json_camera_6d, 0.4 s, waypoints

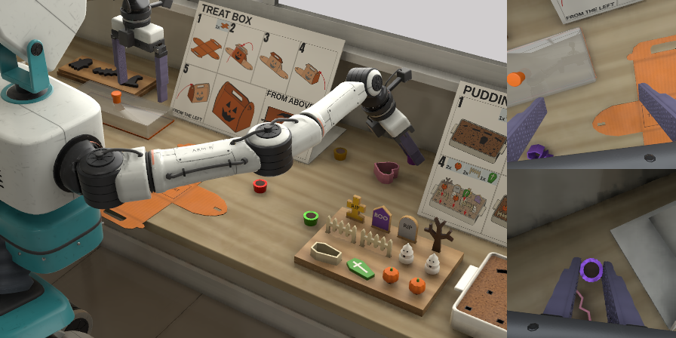R 366 -33 1929, 52 57 63, 37 52 -77, 30. L -266 -196 2017, 0 83 56, 76 37 -54, 128. Base. Camera 1111, 0 -83 -56
{"right": {"position": [0.366, -0.033, 1.929], "rotation": [0.770, -0.635, -0.063, 0.368, 0.521, -0.770], "gripper": 0.030}, "left": {"position": [-0.266, -0.196, 2.017], "rotation": [0.653, -0.423, 0.628, 0.757, 0.366, -0.541], "gripper": 0.128}, "base": [0.000, 0.000, 0.000]}

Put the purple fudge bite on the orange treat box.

{"right": {"position": [0.204, -0.032, 1.906], "rotation": [0.825, -0.507, -0.250, 0.089, 0.554, -0.828], "gripper": 0.027}, "left": {"position": [-0.266, -0.196, 2.017], "rotation": [0.653, -0.423, 0.628, 0.757, 0.366, -0.541], "gripper": 0.128}, "base": [0.000, 0.000, 0.000]}
